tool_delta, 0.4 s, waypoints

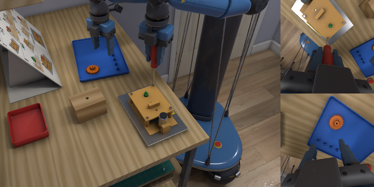R -139 614 841, 0 100 0, -84 0 55, 60. L 48 540 686, 0 100 0, -88 0 48, 27. Base. Camera 723, 0 72 70, 100 0 0

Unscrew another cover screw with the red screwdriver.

R500500500 L500501502499500396474 B500500500
